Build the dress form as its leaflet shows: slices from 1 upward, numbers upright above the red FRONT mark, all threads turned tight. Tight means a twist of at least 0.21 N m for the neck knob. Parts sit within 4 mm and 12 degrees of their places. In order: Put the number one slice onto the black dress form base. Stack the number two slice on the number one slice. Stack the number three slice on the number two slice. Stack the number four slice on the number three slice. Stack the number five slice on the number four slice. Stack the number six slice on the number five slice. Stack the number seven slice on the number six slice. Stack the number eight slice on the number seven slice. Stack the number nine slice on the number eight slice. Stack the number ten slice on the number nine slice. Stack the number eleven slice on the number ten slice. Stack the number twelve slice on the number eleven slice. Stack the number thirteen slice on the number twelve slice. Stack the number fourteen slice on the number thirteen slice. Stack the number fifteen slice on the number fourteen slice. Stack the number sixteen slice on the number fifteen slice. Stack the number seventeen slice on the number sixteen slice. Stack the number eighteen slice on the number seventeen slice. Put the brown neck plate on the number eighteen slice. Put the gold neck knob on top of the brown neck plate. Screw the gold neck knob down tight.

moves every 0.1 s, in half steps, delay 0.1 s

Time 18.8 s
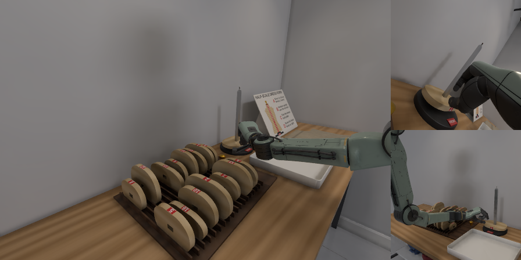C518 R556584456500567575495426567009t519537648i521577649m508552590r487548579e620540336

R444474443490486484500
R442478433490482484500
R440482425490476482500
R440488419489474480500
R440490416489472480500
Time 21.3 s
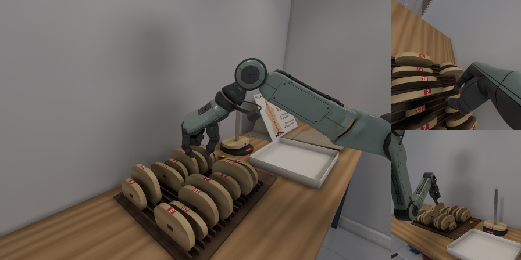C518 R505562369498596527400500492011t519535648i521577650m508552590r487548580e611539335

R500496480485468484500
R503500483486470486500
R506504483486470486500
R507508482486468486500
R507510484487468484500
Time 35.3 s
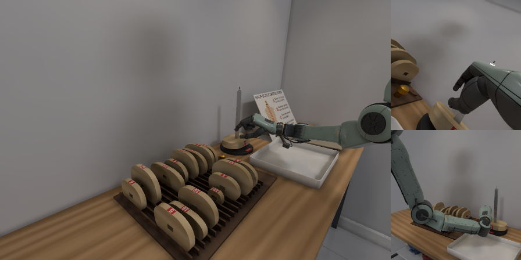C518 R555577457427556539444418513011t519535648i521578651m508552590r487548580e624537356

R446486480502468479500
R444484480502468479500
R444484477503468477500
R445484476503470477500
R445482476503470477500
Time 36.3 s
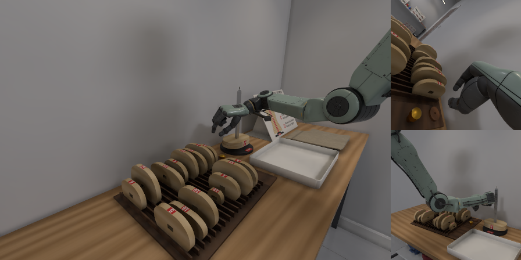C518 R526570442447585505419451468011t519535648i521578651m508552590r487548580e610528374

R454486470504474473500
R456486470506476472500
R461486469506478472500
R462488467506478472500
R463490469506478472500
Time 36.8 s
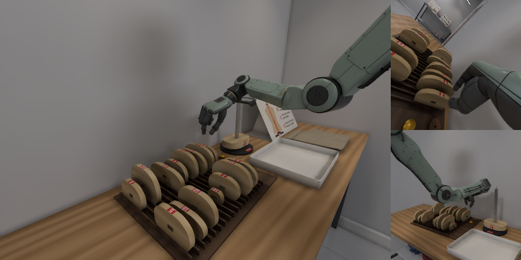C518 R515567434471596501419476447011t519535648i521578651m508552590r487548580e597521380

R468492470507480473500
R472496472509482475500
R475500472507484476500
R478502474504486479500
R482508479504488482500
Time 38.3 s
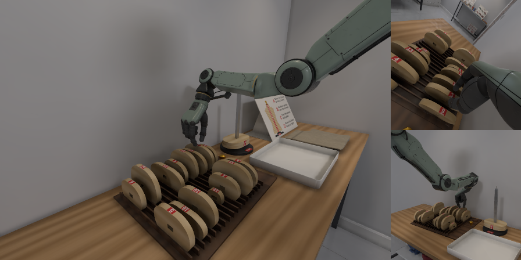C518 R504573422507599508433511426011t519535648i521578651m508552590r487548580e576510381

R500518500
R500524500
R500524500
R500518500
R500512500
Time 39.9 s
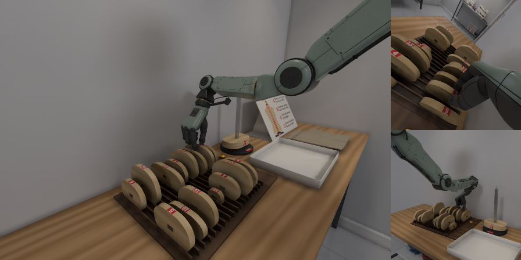C518 R504579422507599508433511426003t519540649i521572651m508552589r487548580e576509382

R500496500t502520493m500500496r500500496
R501488501t502521493m500500496r500500497
R501474501r500500497
R500460500m500500496r500501497
R499452501499500501500m500500496r500501497
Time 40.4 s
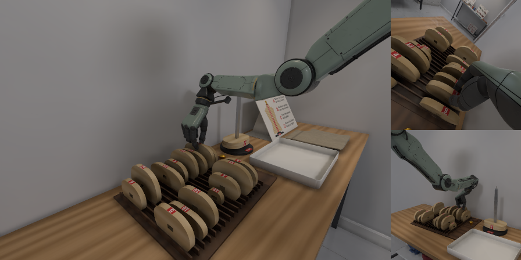C518 R504577422507599508433510426002t519540649i521570650m508552583r487548574e576510382

R499450507499504507500
R500450514500508511500t503521493m500500497r500501497
R500452517500510517500m500501497r500501497
R503452520500514520500
R508452523500516523500m500501498r500501498
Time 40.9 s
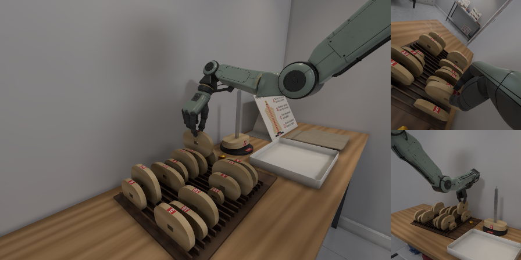C518 R504563424498600508429504430002t519541649i521570650m508553578r487550569e580512381

R513454524501516527500
R518456524501516530500
R527458524500518531500
R532458524501518533500
R537460523500518534500
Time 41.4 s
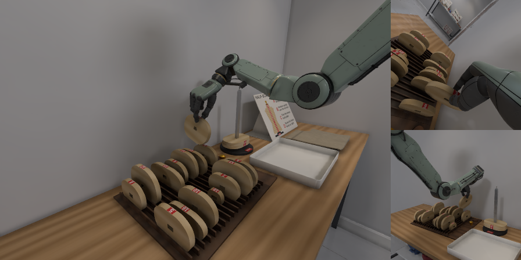C518 R508549432471595511419482444002t519541649i521570650m508554576r487551567e594522378

R539464523498518533500
R542466526498518533500
R542468529500518534500
R542472529500518534500
R544474527500520534500
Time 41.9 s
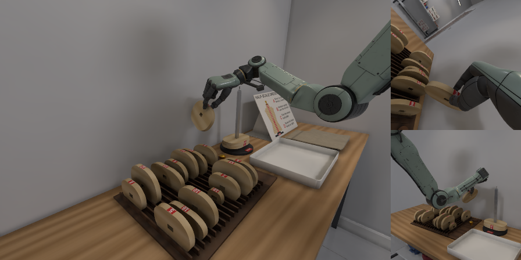C518 R517539438448584517420459456002t519541649i521570650m508554576r487551567e605528373

R545476529498520533500
R544476530500520531500
R542478531500520531500t505521493r500501500
R542480531498520533500
R539478531498522533500
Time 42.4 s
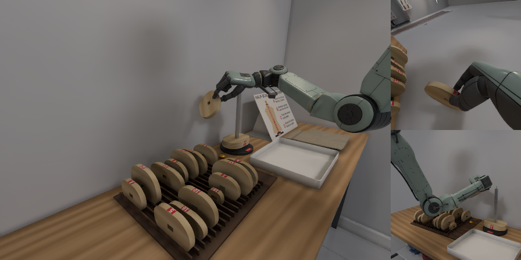C518 R528532447429565528429435471002t519541649i521570650m508554576r487551567e615533365

R539478531500522531500
R539480531500522531500
R537480531498522533500
R537482531497522531500
R537482531496524530500
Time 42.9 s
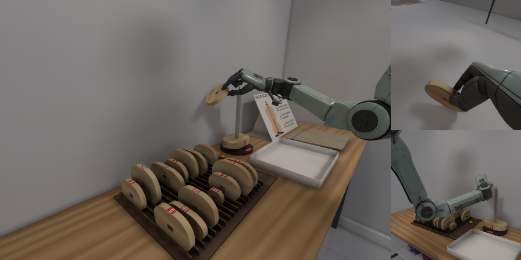C518 R538525457420542543448416486002t520541649i521570650m508554576r487552567e620536358

R537480529497524528500
R538482521497522528500
R541484519497522528500
R542488514497520525500
R542490509497518523500
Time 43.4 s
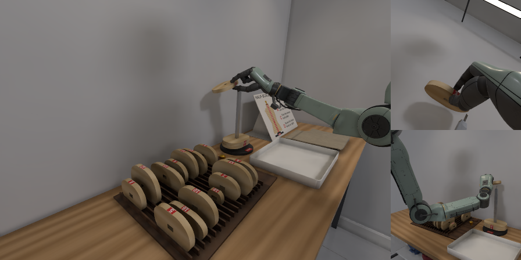C518 R549519465422523558471404498002t520541649i521570650m508554576r487552567e622538352

R544494505497518520500
R541498502497516517500
R537504500496514516500
R531506500497510511500
R524508502497508506500
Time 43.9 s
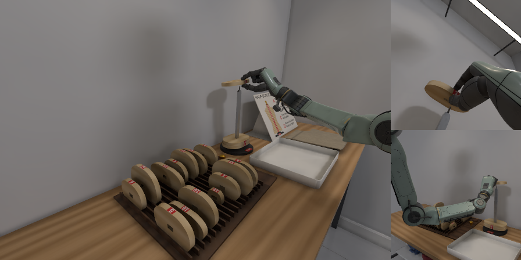C518 R561517467429512569489401505002t520541649i521570650m508554576r487552567e624539345

R516506502497504506500
R507504499499502504500
hold
R500500500
hold
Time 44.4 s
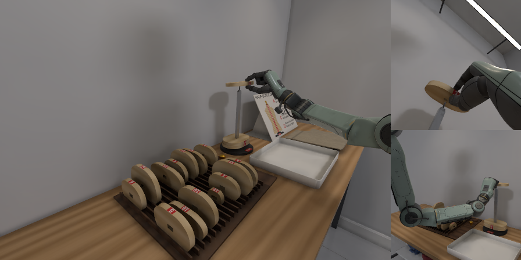C518 R565519467431511572493401508002t520541649i521570650m508554576r487552567e625539343

hold
hold
R497504500506502506500
R496510501508502511500
R497518503506502509500
R500524503
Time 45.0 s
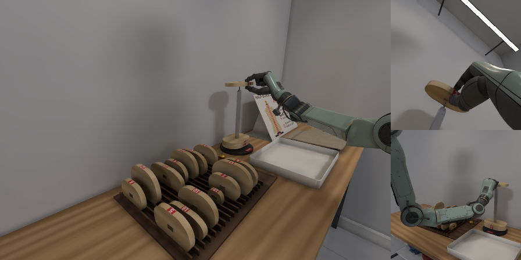C518 R565520467431505572497400505002t520541649i521570650m508554576r487552567e624539344

R501528499
R501528499
R500528500
R500526500
R500514500
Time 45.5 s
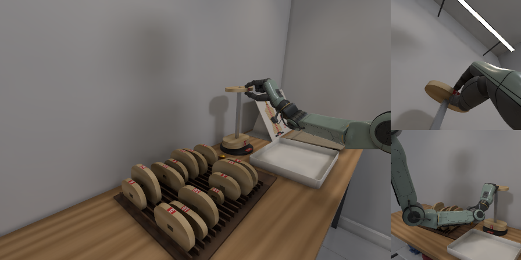C518 R565527467432504573498400504002t520541649i521570650m508554576r487552567e624539345

hold
R500498500
hold
R500500500t502516495i503484494
R500502500t501505499i501494499
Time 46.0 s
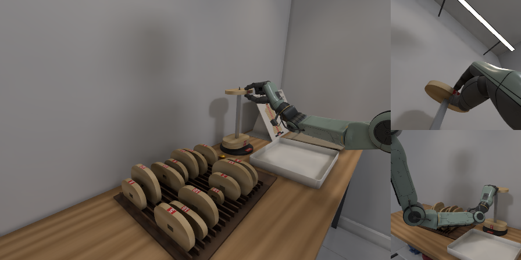C518 R565529467432504573498400504002t520541649i521570650m508554576r487552567e624539346

R500504500t500499500i500501500
R500504500
R500504500499500499500t500499500
R499506501493500493500i500501500
R497510503487500487500t500498500i499503500
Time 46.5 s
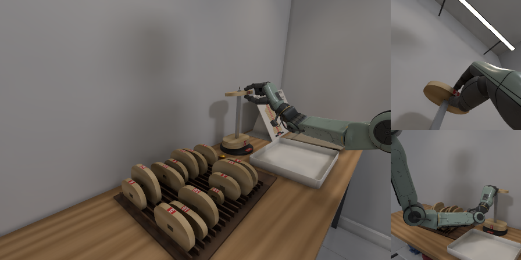C518 R565531467432506573497400505005t520538649i521571651m508554576r487552567e624539346

R497520503485500487500t500494499i499508499m500499503r500498504
R497532503485500487500t500491499i499508499m500500505r500497507
R497546503486500486500m500499509r500497508
R497558503485500484500t500495500r500499507
R497574503483500486500t500500501m500501504r500500505
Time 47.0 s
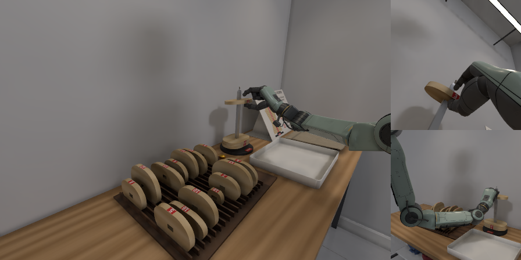C518 R564540468434525571484403519018t520529648i520581650m508553583r487549575e624539343

R496586504485500484500t500502500i500499500m500500503r500500503
R496594504485500484500t500503500m500500503r500500502
R496596504483500486500t500503500
R496596504483500486500m500500502
R496590504486500486500t500502500m500500502
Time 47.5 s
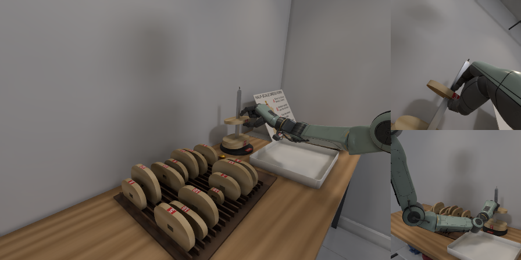C518 R563566469438544565471410533017t520531649i520580650m508553588r487549579e624539345

R499570501490500490500
R500548500
R500532500
R501526499
R504516496
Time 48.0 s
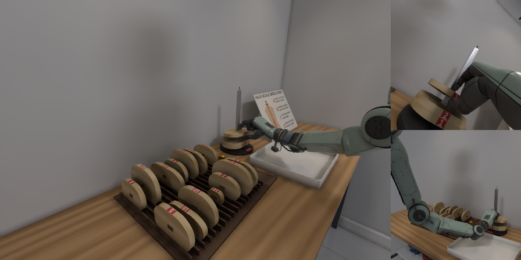C518 R563582470441550563467414538016t520532649i520580650m508553589r487549579e623538351

R509504492t499500500
R509500489t500499500
R510500487
R511502489
R510506490
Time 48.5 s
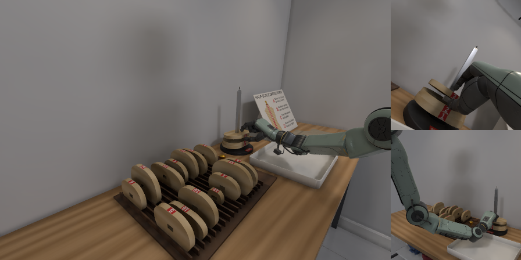C518 R565583467441551563467414538016t519531649i520580650m508553589r487549579e624538350

R510508490
R511508489t500499500
R516502485t500501500
R517498480
R511496486
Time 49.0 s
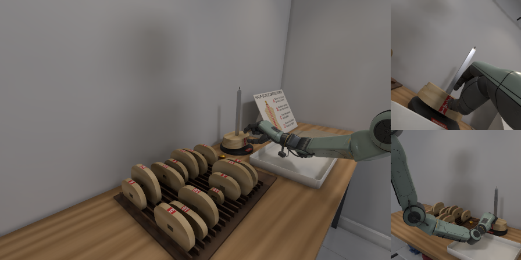C518 R569584463441551563466414538016t520532649i520580650m508553589r487549579e625539346

hold
hold
hold
hold
R487492484503496497500t500502500
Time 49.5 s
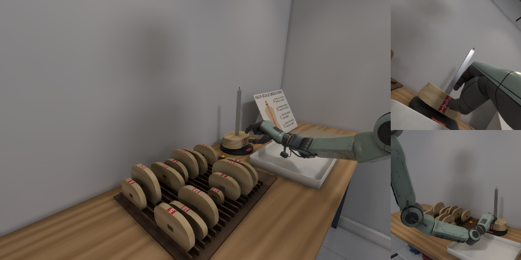C518 R570584462441551563467414538015t520532649i520580650m508553589r487549579e625539344

R472482466503492494500
R461476452504486493500t501508498i501493498m500500498r500500499
R454474442507482490500t500501500i500498500m500500501r500500501
R451472436509478489500t500504499i500497499m499500500r500500499
R448470433509472489500t500509498i501492498m500500497r500500497
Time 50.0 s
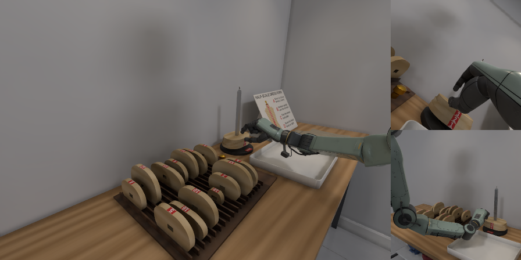C518 R560579450438552558456415530009t520537648i521577649m508552589r487549580e626540336

R450468432509468489500t499498501i499501501m500500501r500499500
R450470432507466487500t500502500i500499500m501500500r500500501
R454470433507464484500t499493502i499505502m500500502r500500502
R458472437507464484500
R464474440504466484500
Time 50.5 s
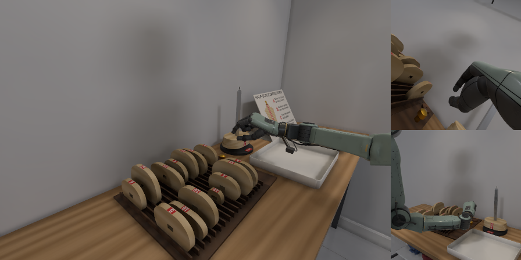C518 R545570429430558541438422505009t519536649i521577650m508552589r487548579e627540328

R469474443503466483500t500498500
R475476449503466480500
R479478453503468477500
R483482455503468477500
R486484457503468477500
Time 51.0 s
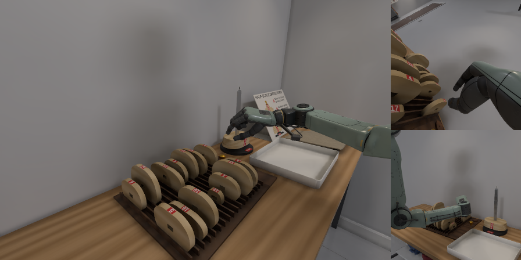C518 R539565416432570524426434484011t519534649i520577650m508552589r487548579e627540330

R489484463503470475500
R492486463504472473500
R495490466504472473500
R496492467504474473500
R499494470503474472500
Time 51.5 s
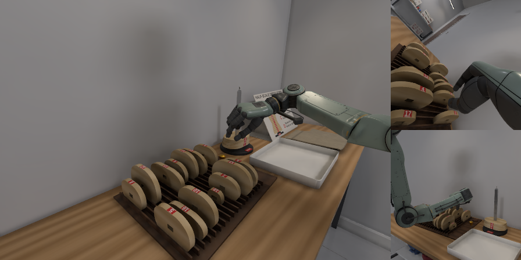C518 R538562405447584512420455461012t519534649i520577650m508552589r487548579e624540336

R499494473503474472500
R499498473503476472500
R499500473503478472500
R500502477504478473500
R502504479503480475500
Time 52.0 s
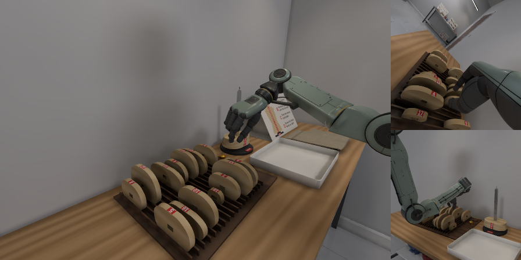C518 R538562397469595506422478442012t519534649i520577650m508552589r487548579e619539344

R503508480503482477500
R502510482502482479500
R502512484502484482500
R502516487503488483500
R501520490502490487500
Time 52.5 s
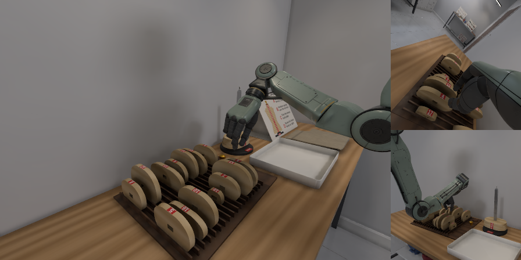C518 R540565392488599505430495429012t519534649i520577650m508552589r487548579e613537348

R500524492501492490500
R501526496
R501526499
R501518499
R500508500
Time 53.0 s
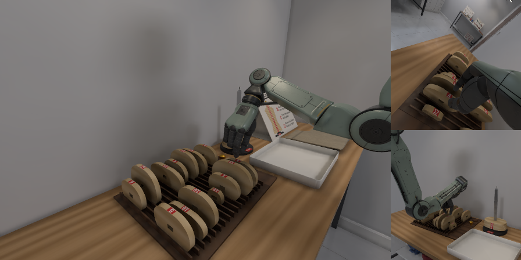C518 R540572390494600506433500426012t519534649i520577650m508552589r487548579e612537348

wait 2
R500500500
hold
R500504500
R500518500499500499500
R500532500
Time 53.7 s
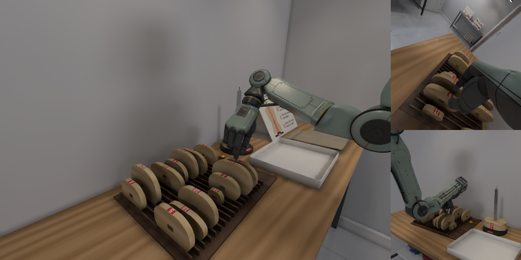C518 R540573391493600506433500426012t519534649i520577650m508552589r487548579e612537348

R500534500
R500528500
R500520500
R500514500
hold
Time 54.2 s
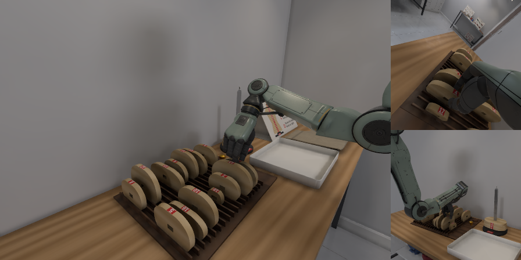C518 R540581390494600505433500426012t519534649i520577650m508552589r487548579e613538347

hold
hold
Rt500504500i500496500
Rt500506500i500494500
Ri501494500
Rt500505500i501494500
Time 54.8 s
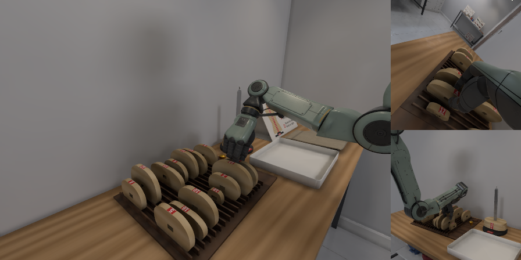C518 R540581391494600506433500426007t519538649i521574650m508552589r487548579e613538347

Rt500501500i500498500
Rt501508497i501491497m500500499r500500499
Rt502515495i503484494m500500496r500500496
Rt502521493i503480492
R500496500m500500496r500500496
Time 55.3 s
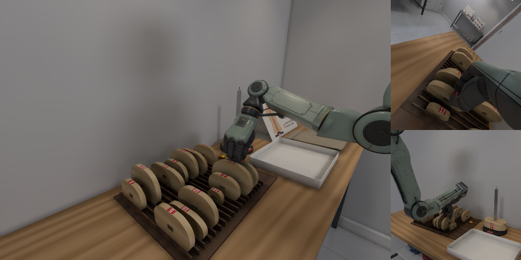C518 R540581391494600505433500426002t520540648i522570650m508552587r487548577e613538347

R500488500m500500496r500500497
R500474500m500500496r500500497
R500460500m500500496r500501497
R503442500500502503500
R507426499499506510500m500500496r500501497
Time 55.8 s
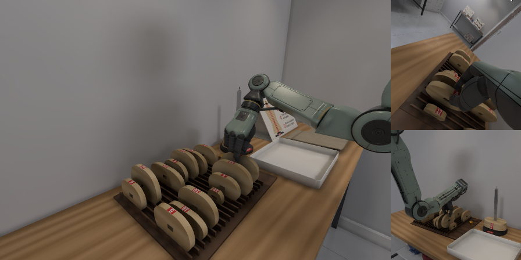C518 R540575390494600506433500426002t519541648i521570650m508553581r487549572e612538348

R509412497497508520500
R513404496497510525500t503520493i503481493m500501497r500501497
R513404493497512528500
R510408490496512532500
R506412492496512535500m500500499r500501499
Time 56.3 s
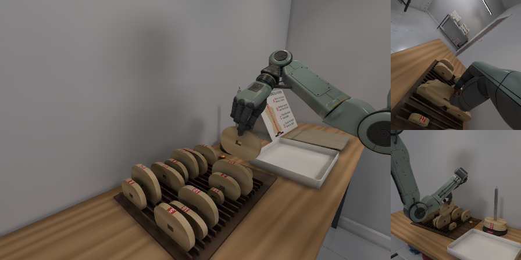C518 R542547389470595506428481434002t519541648i521570650m508554577r487551568e617539345

R504418493497514537500
R503428492497514537500
R501438493496512535500
R501446499494512537500
R499454504495512538500
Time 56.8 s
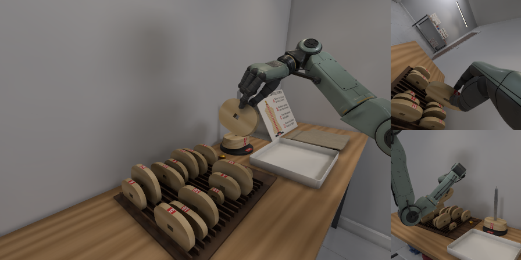C518 R542528387443582508430457442002t519541648i521570650m508554576r487551567e622540340

R499460510497514537500
R498468513496516535500
R498474518496516535500
R500480525496516535500
R501486533496516535500
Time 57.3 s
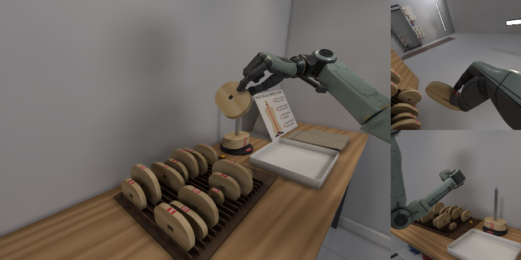C518 R541518391421559514442433454002t519541648i521570650m508554576r487551567e626540330

R501490538496518535500
R501492544494520534500
R504496550493520532500t504519494
R508498557494520531500
R509500564494522531500
